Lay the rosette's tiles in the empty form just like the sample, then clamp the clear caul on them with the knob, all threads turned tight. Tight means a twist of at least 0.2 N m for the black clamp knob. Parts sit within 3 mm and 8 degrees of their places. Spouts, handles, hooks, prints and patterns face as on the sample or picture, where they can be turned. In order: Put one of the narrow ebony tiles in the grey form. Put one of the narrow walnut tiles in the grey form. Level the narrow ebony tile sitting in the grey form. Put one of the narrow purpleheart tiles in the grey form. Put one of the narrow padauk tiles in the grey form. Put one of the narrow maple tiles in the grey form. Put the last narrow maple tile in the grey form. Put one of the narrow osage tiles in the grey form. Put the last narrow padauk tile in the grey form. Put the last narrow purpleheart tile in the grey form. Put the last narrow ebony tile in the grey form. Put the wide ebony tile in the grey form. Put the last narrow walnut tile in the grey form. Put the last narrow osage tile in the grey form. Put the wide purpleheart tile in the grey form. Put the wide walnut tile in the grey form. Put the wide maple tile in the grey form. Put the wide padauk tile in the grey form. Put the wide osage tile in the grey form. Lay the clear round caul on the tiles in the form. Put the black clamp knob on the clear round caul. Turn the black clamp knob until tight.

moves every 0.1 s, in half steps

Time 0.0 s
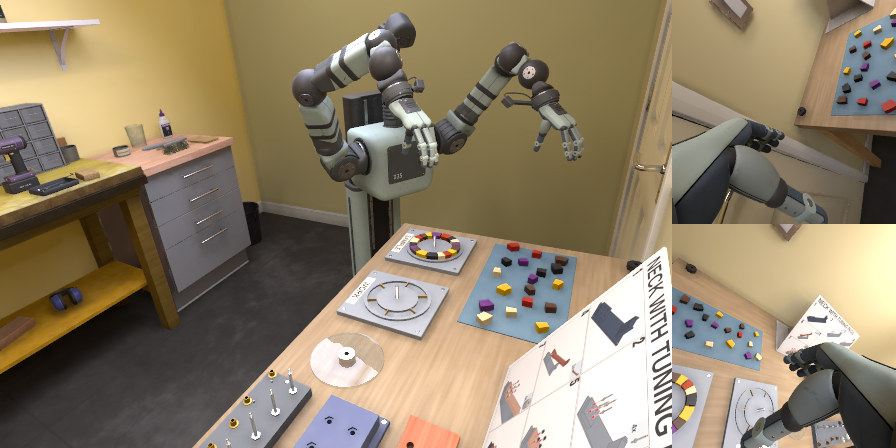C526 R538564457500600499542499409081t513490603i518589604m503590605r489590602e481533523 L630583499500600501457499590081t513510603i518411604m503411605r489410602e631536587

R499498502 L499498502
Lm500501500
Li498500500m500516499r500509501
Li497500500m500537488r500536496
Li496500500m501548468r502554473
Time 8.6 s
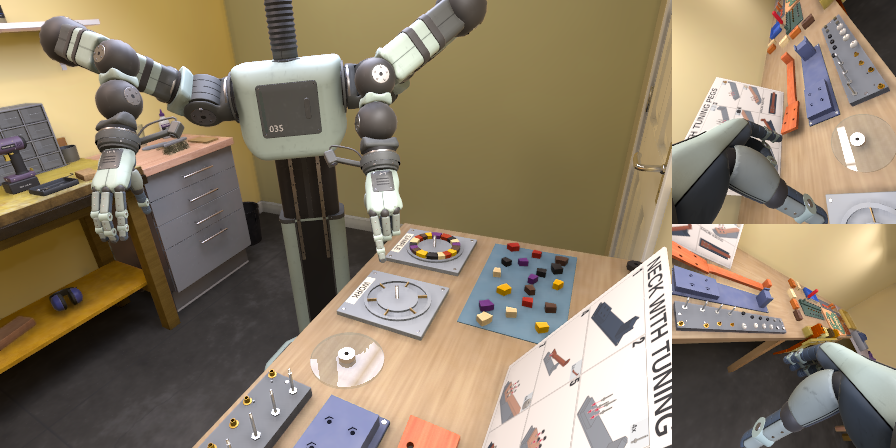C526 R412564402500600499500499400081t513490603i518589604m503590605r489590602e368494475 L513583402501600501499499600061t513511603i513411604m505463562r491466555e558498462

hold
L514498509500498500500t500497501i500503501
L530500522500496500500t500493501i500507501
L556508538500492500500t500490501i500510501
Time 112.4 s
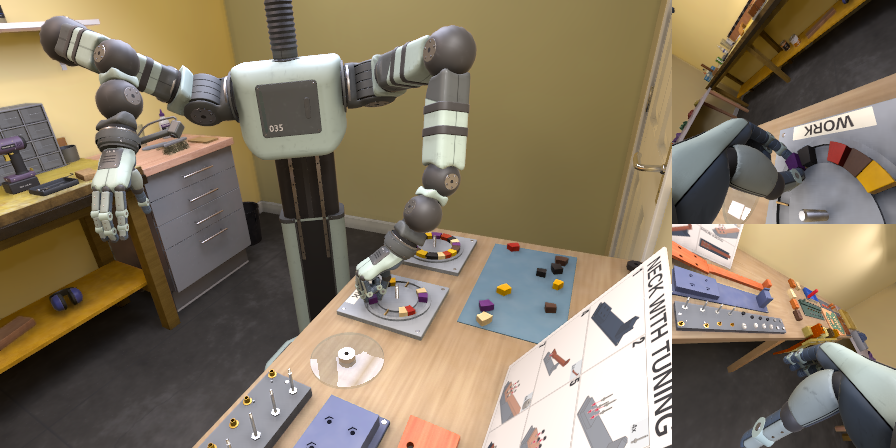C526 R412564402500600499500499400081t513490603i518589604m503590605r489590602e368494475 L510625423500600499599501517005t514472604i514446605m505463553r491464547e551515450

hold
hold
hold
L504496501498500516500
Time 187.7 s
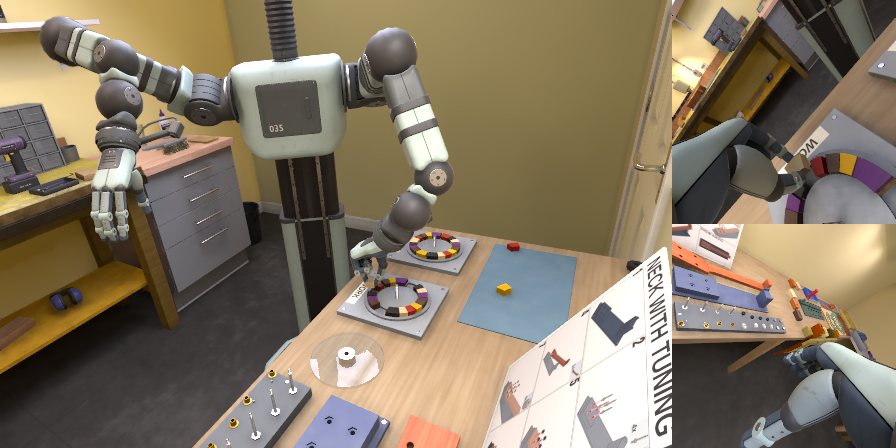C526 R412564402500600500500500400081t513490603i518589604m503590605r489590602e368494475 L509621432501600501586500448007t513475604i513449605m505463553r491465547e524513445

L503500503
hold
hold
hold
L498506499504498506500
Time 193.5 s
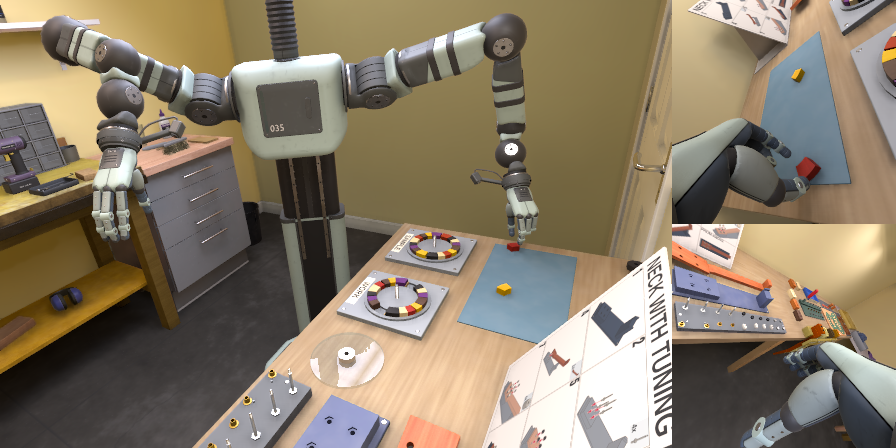C526 R412564402500600500500500400081t513490603i518589604m503590605r489590602e368494475 L599623469499600500493500600017t513481604i513440605m505464562r492466555e588513487

hold
L497498501
hold
L497498501
hold
L499506502
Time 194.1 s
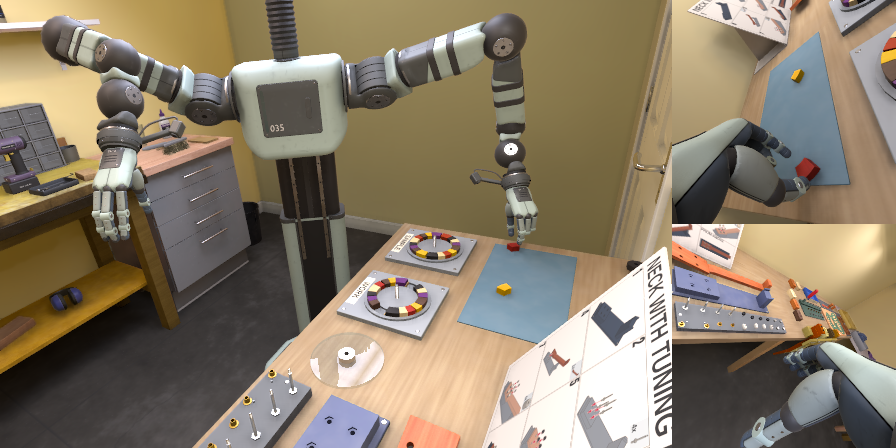C526 R412564402500600500500500400081t513490603i518589604m503590605r489590602e368494475 L598623469500600500494500600017t513481604i513440605m505464562r492466555e587513486

L499512502
L499518502
L499520502
L499516502
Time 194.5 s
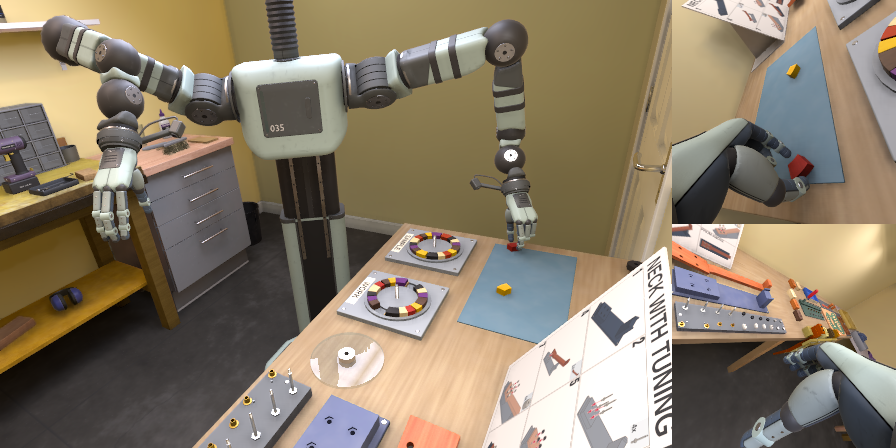C526 R412564402500600500500500400081t513490603i518589604m503590605r489590602e368494475 L599627469499600500494500600017t513481604i513440605m505464562r492466555e589516488

L499510502
hold
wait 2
Lt500498500i500503500
Lt500496500i500505500
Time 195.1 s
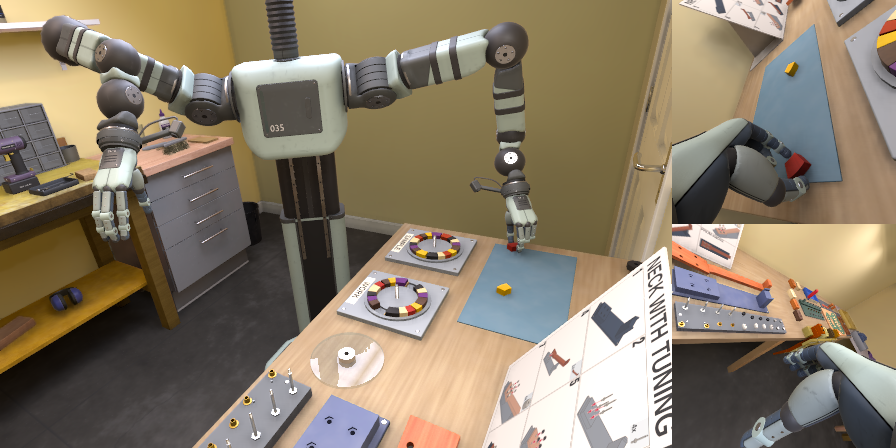C526 R412564402500600500500500400081t513490603i518589604m503590605r489590602e368494475 L599628469500600500494500600016t513481604i513441605m505464562r492466555e589517488

hold
Lt500496500i500505500
Lt500497500i500505500
Lt499497500i500505500
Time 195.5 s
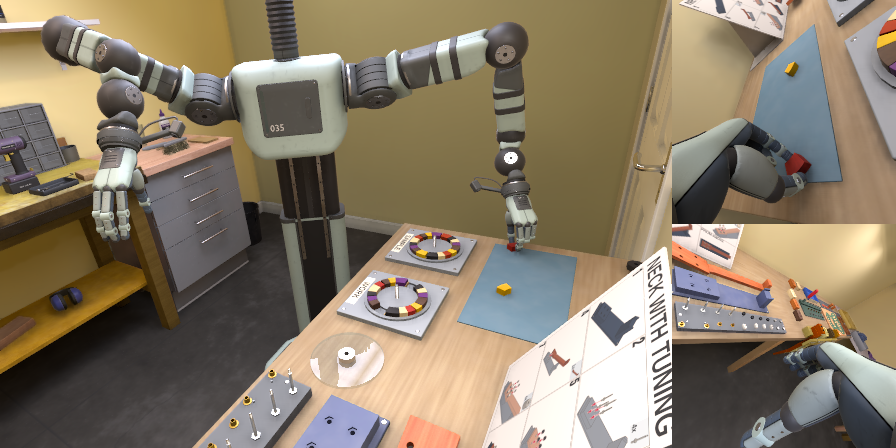C526 R412564402500600500500500400081t513490603i518589604m503590605r489590602e368494475 L599628469499600500494500600009t513476604i513447606m505463562r492466555e589517488

Lt499497500i500505500
Lt500498500i501503499
Lt501493498i501508497m500500499r500500499
Lt502487496i502512495m500500497r500500497
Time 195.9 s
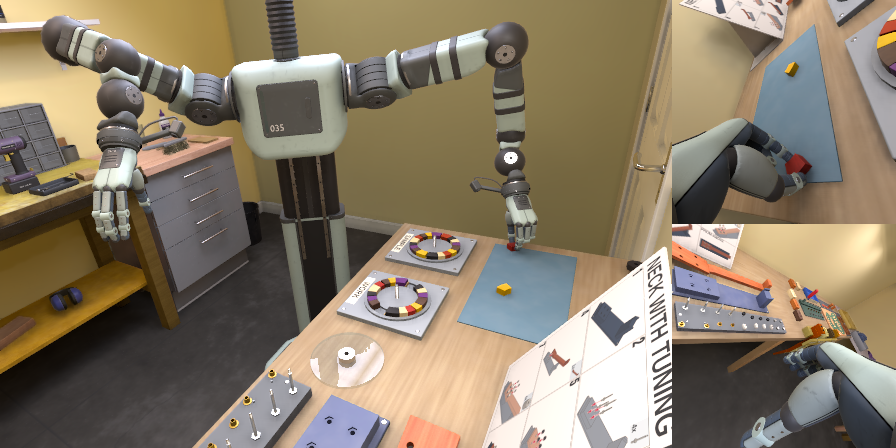C526 R412564402500600500500500400081t513490603i518589604m503590605r489590602e368494475 L599628469500600500494500600007t513476604i513449605m505463562r492466555e589517488

L499490502t502486496i502513496
L499476502i502513496m500500497
L479468492501508498500t501486496m500500497r500500498
L448468479500520500500r500500498
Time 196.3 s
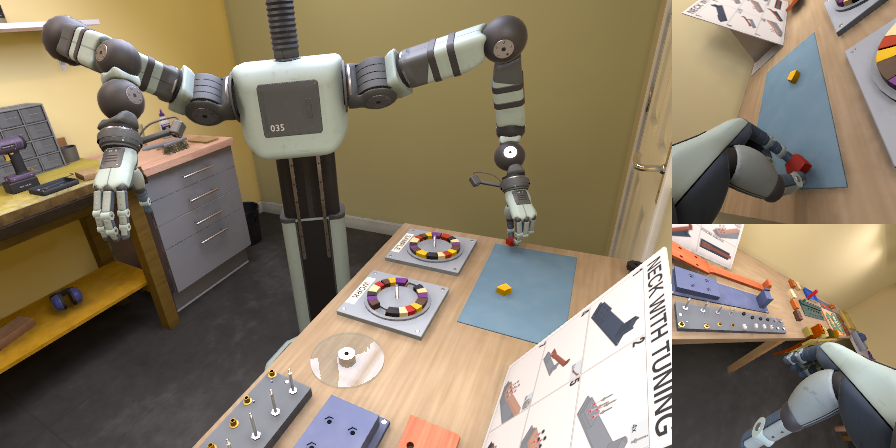C526 R412563402500600499500499400081t513490603i518589604m503590605r489590602e368494475 L596623468500600500498500600006t513475604i513449605m505463558r492466552e588514486

L423472465500530500500m500500497r500500498
L415480460500534500500
L413486459500534500500t502486496m500500498r500500498
L413488459499534502500m500500498
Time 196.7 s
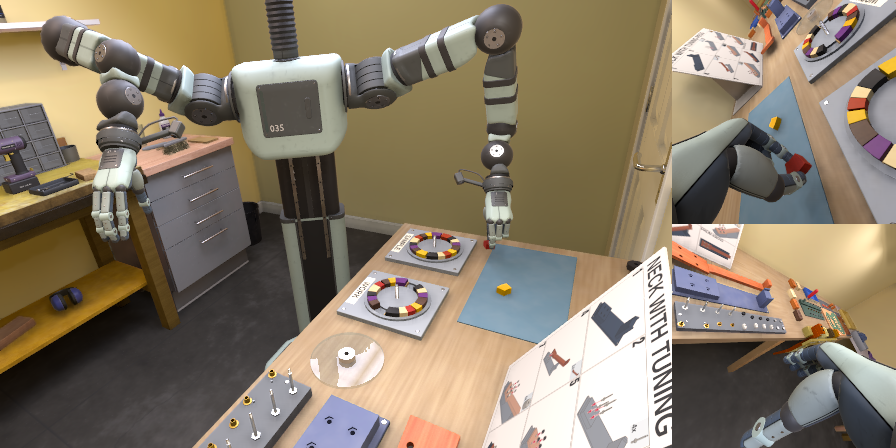C526 R412564402500600500500500400081t513490603i518589604m503590605r489590602e368494475 L578620458500600500522500598006t513475604i513449605m506463555r492466550e581509478

L413490459499534502500
L413492459500532500500m500499498r500499498
L413494459500532500500
L413496459500532500500
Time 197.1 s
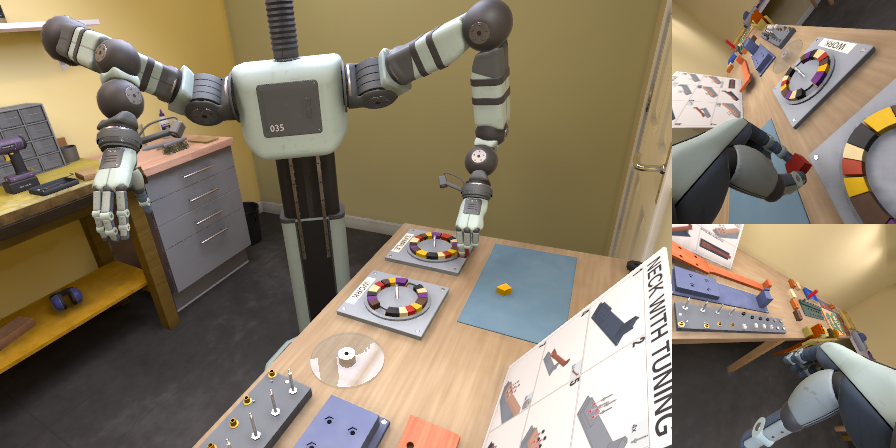C526 R412564402500600499500499400081t513490603i518589604m503590605r489590602e368494475 L560619449500600500545500589007t513475604i513449605m506462553r492465548e573506469

L413498459500532500500
L411500459499530502500r500499499
L413502459501530503500
L416506461500530500500
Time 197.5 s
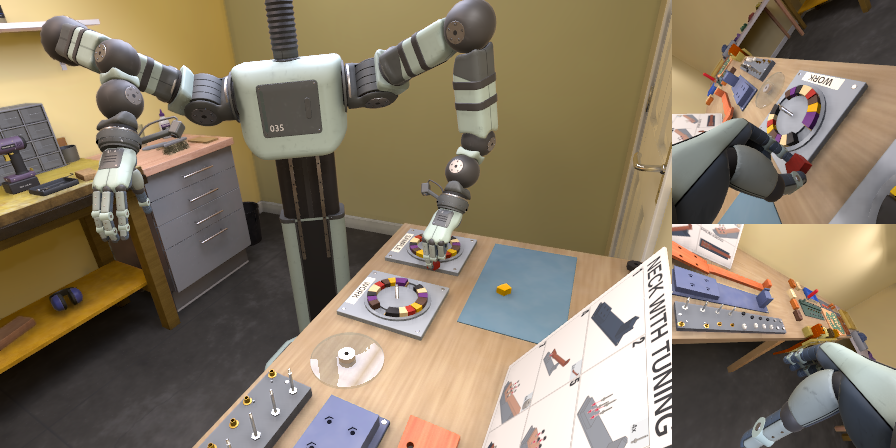C526 R412564402500600500500500400081t513490603i518589604m503590605r489590602e368494475 L542619440499600501564500577007t513475604i513449605m506462553r491464547e562505460

L429508467500522500500
L451508478500512500500
L473506488500506500500
hold
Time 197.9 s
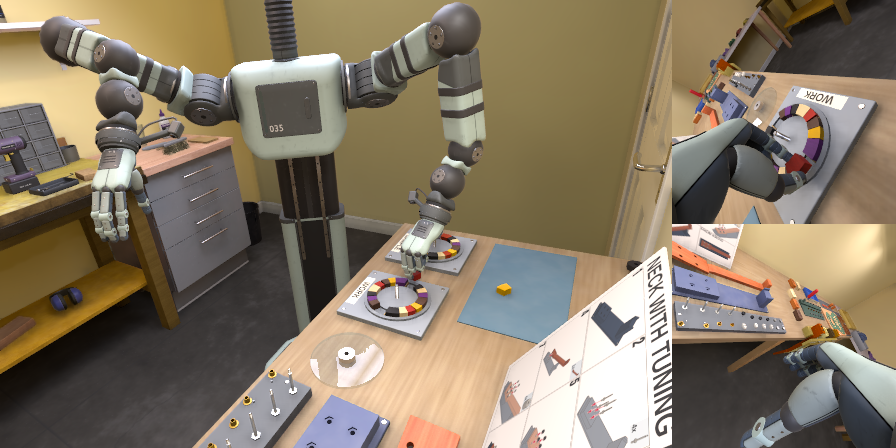C526 R412564402500600500500500400081t513490603i518589604m503590605r489590602e368494475 L532621435500600501571499571007t513475604i513449605m506462553r491464547e554507454

hold
hold
hold
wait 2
L501500503
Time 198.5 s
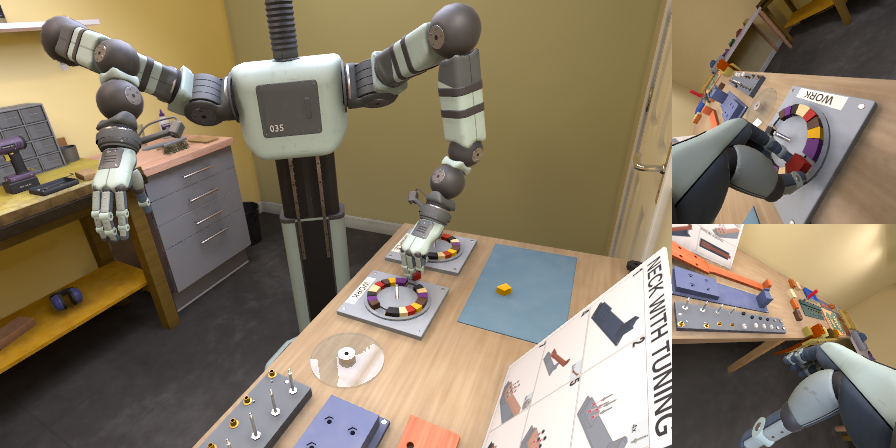C526 R412564402500600500500500400081t513490603i518589604m503590605r489590602e368494475 L532621435499600501570500571007t513475604i513449605m506462553r491464547e554507454

hold
hold
hold
L499508497504502495500
L498518495510504491500
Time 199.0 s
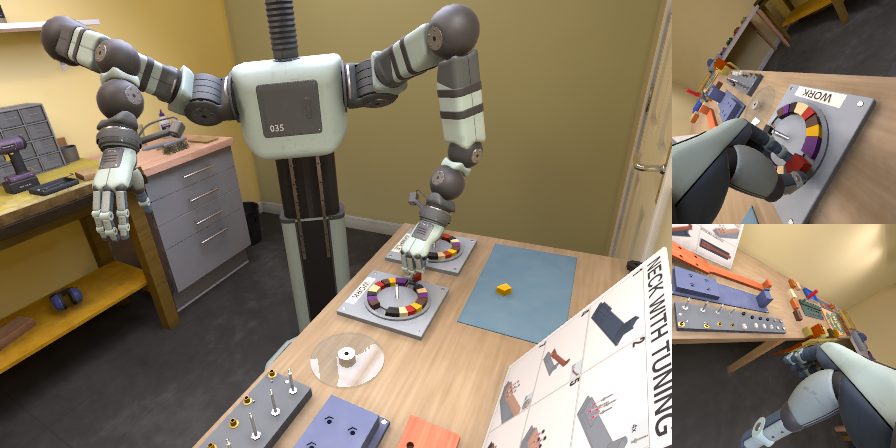C526 R412564402500600499500499400081t513490603i518589604m503590605r489590602e368494475 L533622435502600503571497570007t513475604i513449605m506462553r491464547e553507454

L496518494510502489500
L493514495508500490500
L495508496505500493500
L494504498
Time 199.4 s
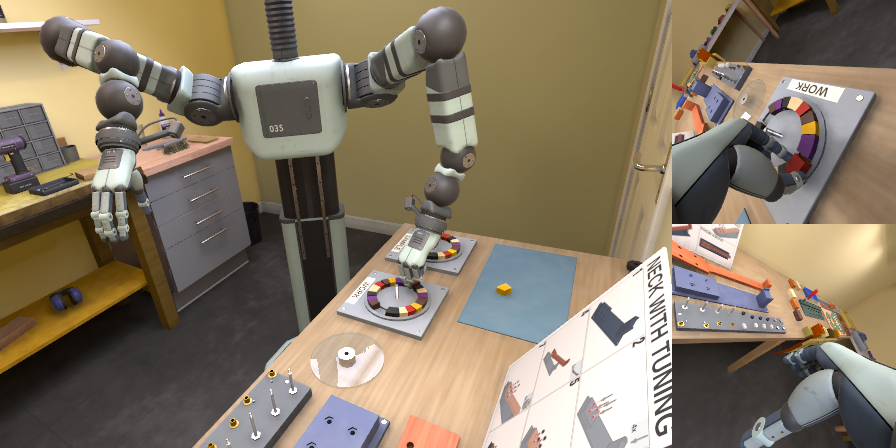C526 R412564402500600500500500400081t513490603i518589604m503590605r489590602e368494475 L532625433507599509571489569007t513475604i513449605m506462553r491464547e547508451

L494502498
L496502499
L499502502493500506500
L503504503489500513500
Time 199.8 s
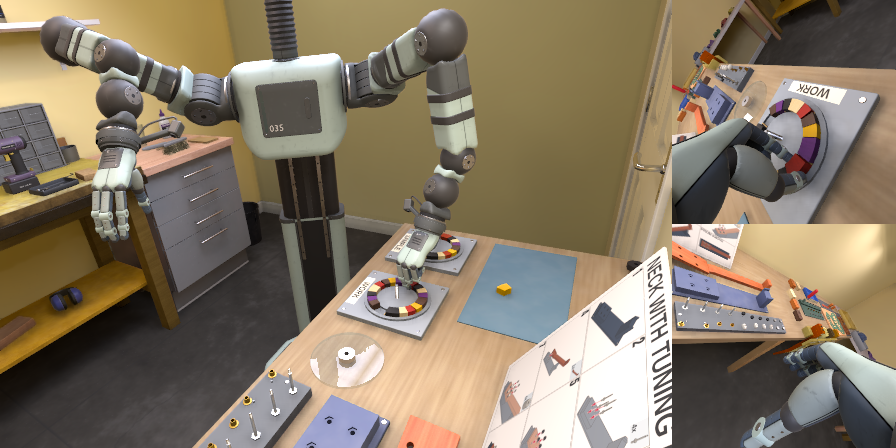C526 R412564402500600499500499400081t513490603i518589604m503590605r489590602e368494475 L531625433505600506571493570007t513475604i513450605m506462553r491464547e547508451

L504506506489500513500
L505504504490500509500
L505504504
hold
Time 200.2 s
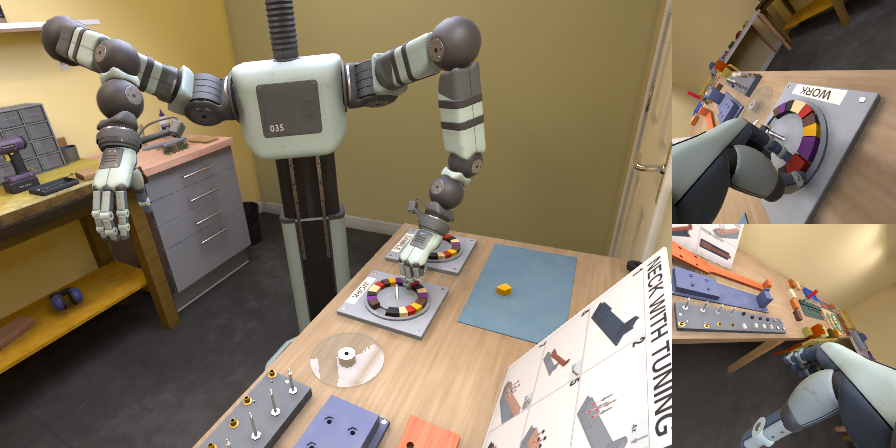C526 R412564402500600499500499400081t513490603i518589604m503590605r489590602e368494475 L531626433499600501572501570007t514475604i513449605m506462553r491464547e553512452

hold
L502496505510504491500
L504490506517504483500
L504492506514502486500
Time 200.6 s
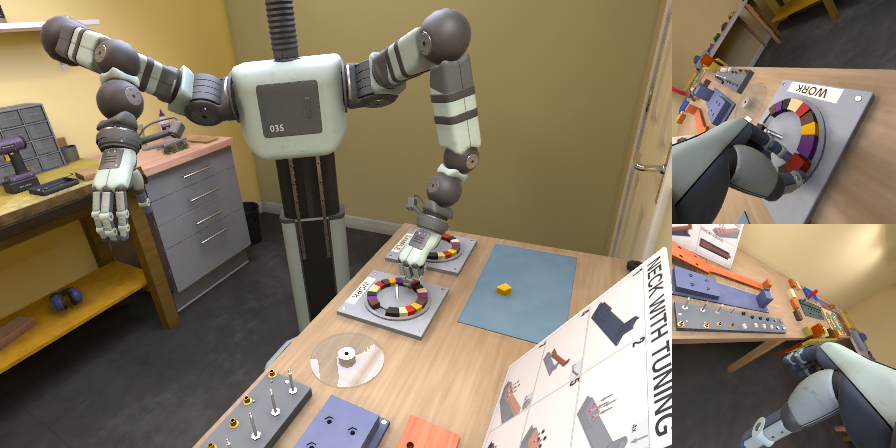C526 R412564402500600500500500400081t513490603i518589604m503590605r489590602e368494475 L532625434506599508573490568007t514474604i513449606m506462553r491464547e548508451

L501500503
L497504501
L496502499
L495502496
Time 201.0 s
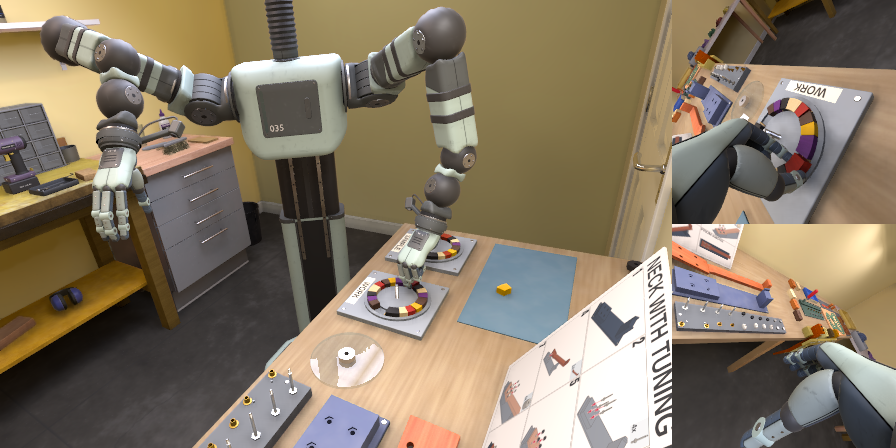C526 R412563402500600499500499400081t513490603i518589604m503590605r489590602e368494475 L531625433507599509572489568007t514474604i513449606m506462553r491464547e546508451

L495502496497500501500
L498502499493500506500
L503506503487502512500
L505506504487502512500
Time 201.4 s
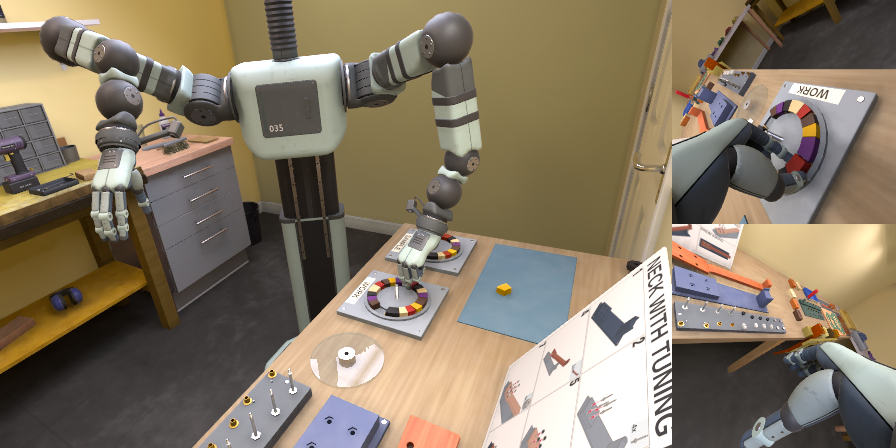C526 R412564402500600500500500400081t513490603i518589604m503590605r489590602e368494475 L531626433502600503573497568007t514475604i513450605m506462553r491464547e550510451

L507506505490500509500
hold
L503504503
L501504503500500500500
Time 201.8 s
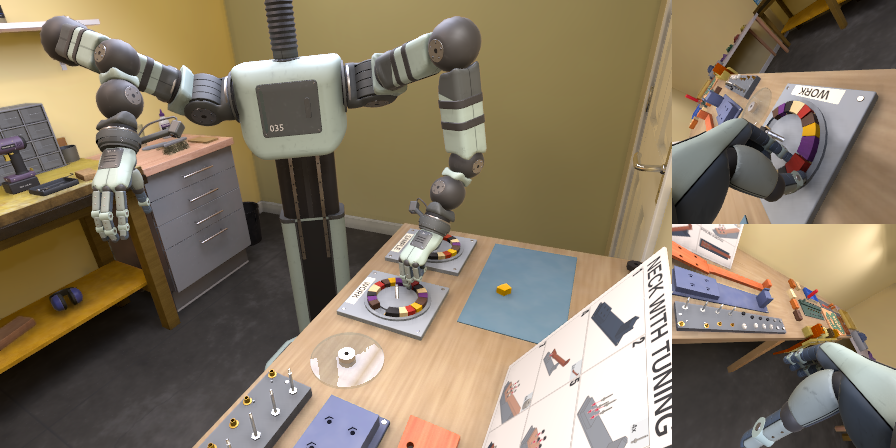C526 R412564402500600499500499400081t513490603i518589604m503590605r489590602e368494475 L531626433499600500573501568007t514475604i513449605m506462553r491464547e554512452

hold
L501502503501500498500
L502496505510502491500
L504490506516504485500
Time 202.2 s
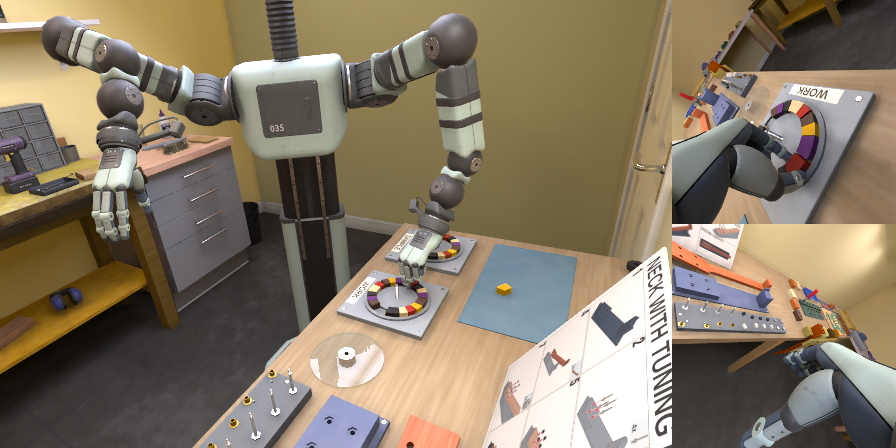C526 R412564402500600500500500400081t513490603i518589604m503590605r489590602e368494475 L531625433502600505574495567006t514474604i513448606m506462553r491464547e552511452

L505492504513504488500
L503500503
L500504500
L496502499
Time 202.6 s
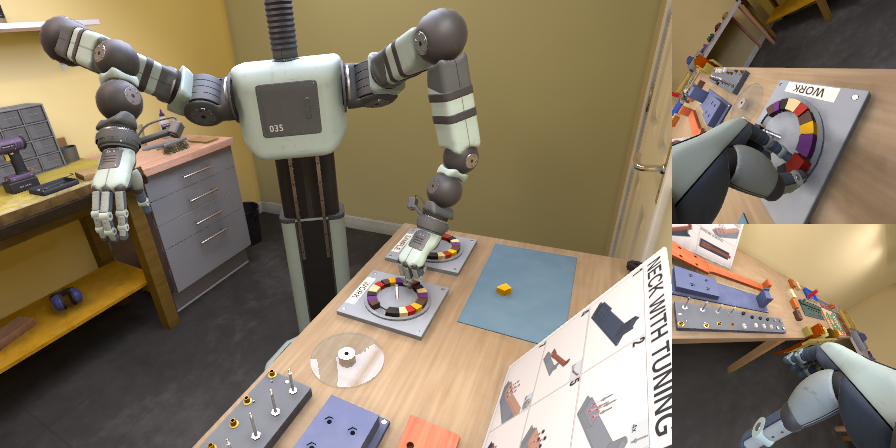C526 R412564402500600499500499400081t513490603i518589604m503590605r489590602e368494475 L532625434506599509574489566006t514474604i513449606m506462553r491464547e547508451

L495500496
L493502495499500502500t500487496
L498504499493500506500
L502504505487500512500
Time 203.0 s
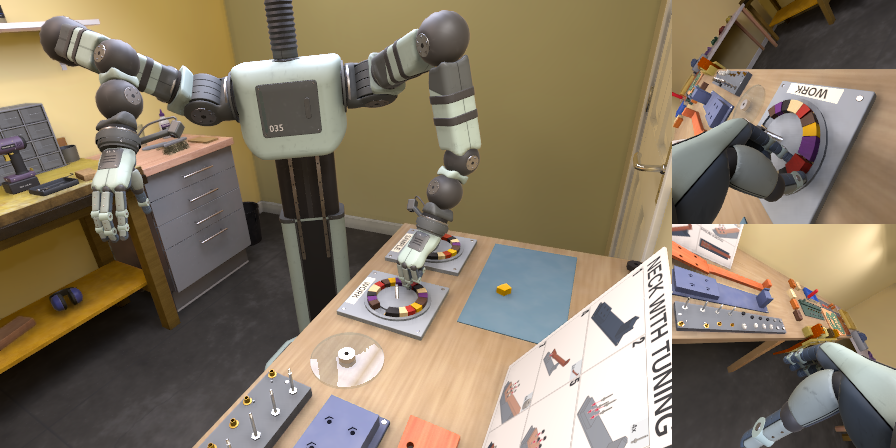C526 R412564402500600500500500400081t513490603i518589604m503590605r489590602e368494475 L531625433503600506575494566007t514475604i513450605m506462553r491464547e548509451

L504504506487500512500
L504504506492500510500
L503504503496500505500
hold
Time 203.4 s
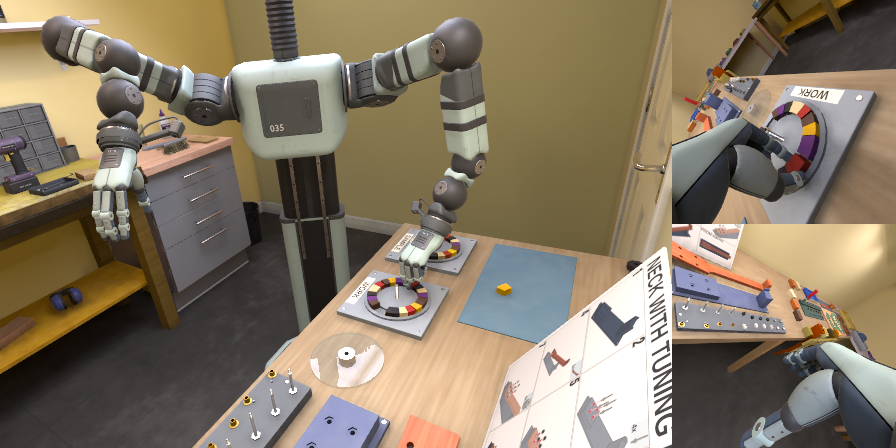C526 R412564402500600499500499400081t513490603i518589604m503590605r489590602e368494475 L531626433497600501575502566007t513475604i513449605m506462553r491464547e554512452

L501504503
hold
L502500501
hold
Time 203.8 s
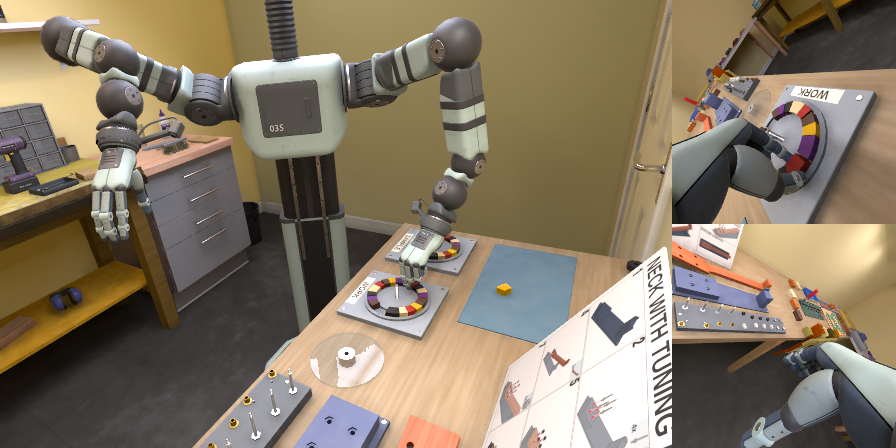C526 R412564402500600500500500400081t513490603i518589604m503590605r489590602e368494475 L531626433498600501575501566007t513475604i513449605m506462553r491464547e554512452

L499500502
hold
L499498502
hold
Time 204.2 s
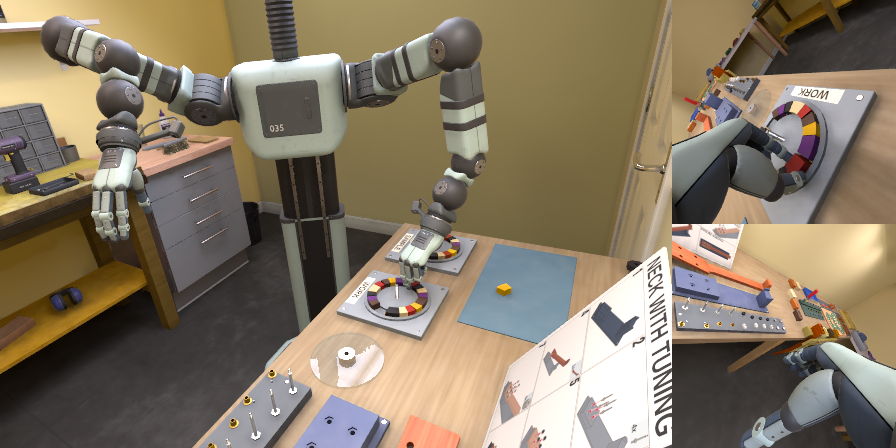C526 R412564402500600500500500400081t513490603i518589604m503590605r489590602e368494475 L531626433498600501575501566007t513475604i513449605m506462553r491464547e554512452

hold
hold
Lt500487496i502512496
Lt500494498i501506498
Lt500501500i500499500
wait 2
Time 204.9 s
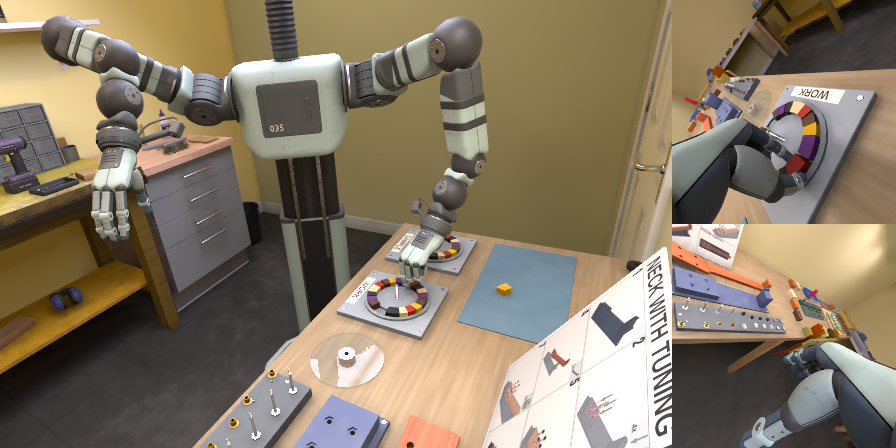C526 R412564402500600500500500400081t513490603i518589604m503590605r489590602e368494475 L531626433498600501575501566009t513477604i513448606m506462553r491464547e554512452

L501500503t500501500i500499500
Lt500501500i500499500
Lt500505500i500494500m500500501r500500501
Lt500505500i500491499m500502503r500501504
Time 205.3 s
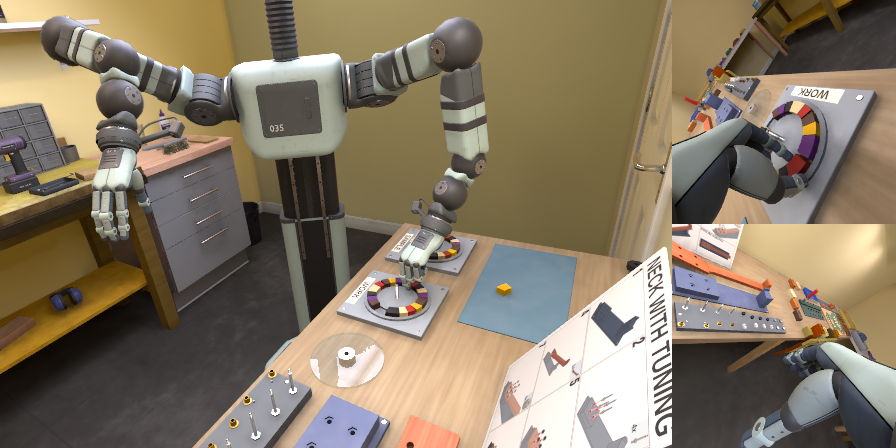C526 R412564402500600500500500400081t513490603i518589604m503590605r489590602e368494475 L531626433498600500575502566013t513479604i513445606m506462553r491464547e554512452

Li500493499m500501503r500502505
Lt500501500i500497500m500501506r500502506
Lt500499500m500500505r500501505
Lm500500505r500500504
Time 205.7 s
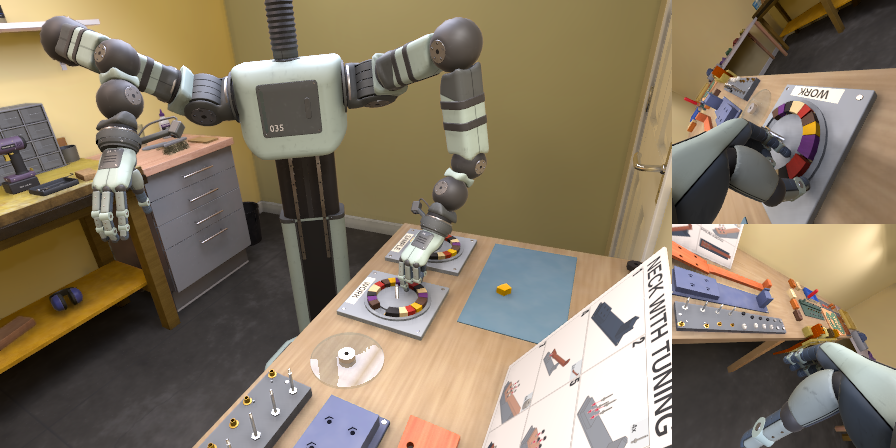C526 R412564402500600500500500400081t513490603i518589604m503590605r489590602e368494475 L531626433498600501575502566017t513481604i513440605m506464560r492467554e554512452

Li500501500m500500503
hold
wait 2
L503492503500498500500
L508478503500496500500
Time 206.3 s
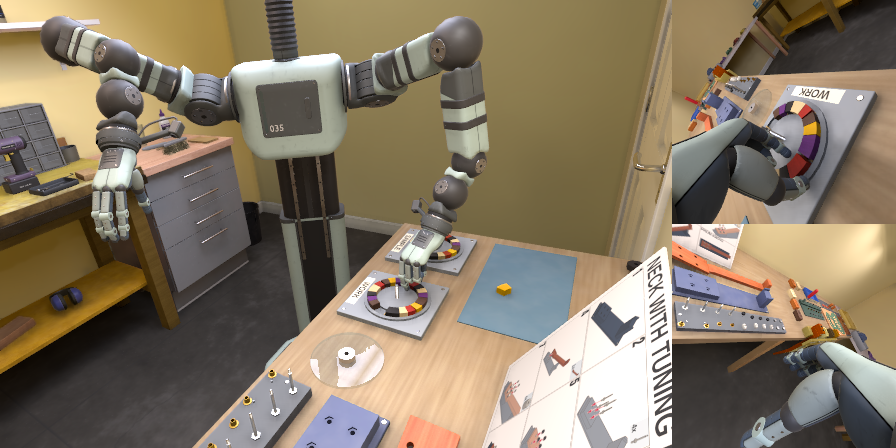C526 R412564402500600500500500400081t513490603i518589604m503590605r489590602e368494475 L532625433498600501574501567016t513481604i513440605m506464562r492466555e554512452

L530470498500474500500
L562472493500444500500
L586478491501426498500
L598486489501418498500
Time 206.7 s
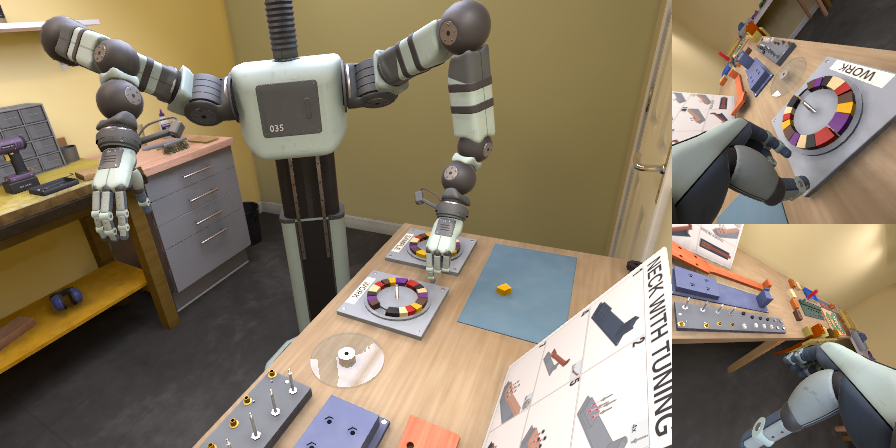C526 R412564402500600499500499400081t513490603i518589604m503590605r489590602e368494475 L546619431498600500541501591016t513481604i513440605m506464562r492466555e559506458

L602494489501416498500
L600498488501418498500
L598504487501422498500
L597508487501426498500
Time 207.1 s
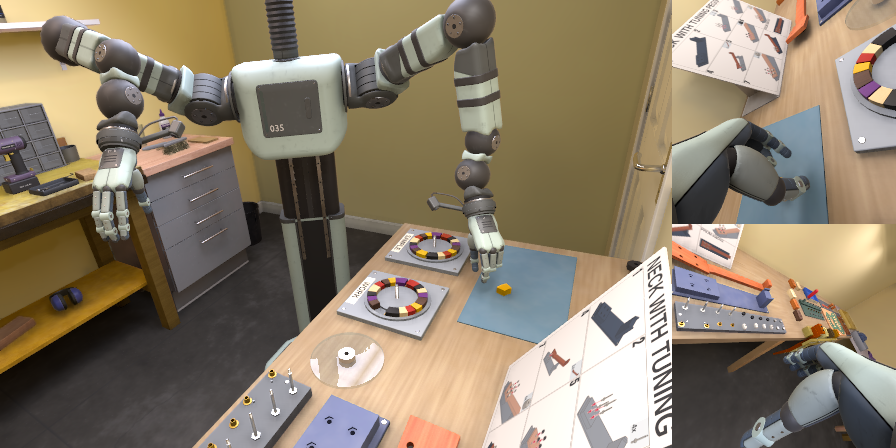C526 R412564402500600500500500400081t513490603i518589604m503590605r489590602e368494475 L567620429499600500483500598016t513481604i513440605m506464562r492466555e562503461

L581512489501440498500
L554514492500464500500
L530510498500482500500
hold
